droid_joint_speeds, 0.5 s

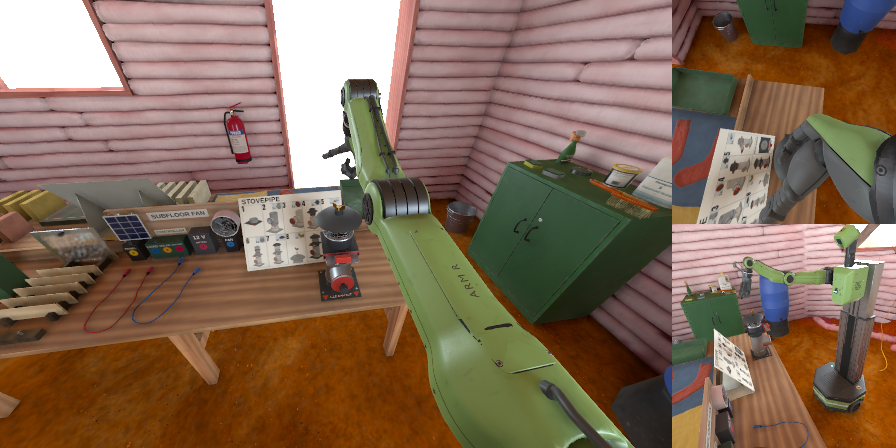R joints 91 7 32 -106 116, 751 -234 469, 55 47 -68, -25 -69 -68, 43, tips 15 -9 124, 20 56 119, 6 42 72, -11 41 83. Torso joints 721. Base. Head -18 36. Camera 134 -26 732, 77 -24 -59, -30 -95 0

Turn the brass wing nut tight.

[-0.20, 0.16, 0.46, 0.05, -1.15, 0.25, 0.000, 0.000, 0.000, -0.005, 0.033, -0.007, 0.000, 0.002, 0.004, 0.000, 0.003, -0.007, 0.000, 0.000, 0.000, 0.000, 0.00, 0.00]
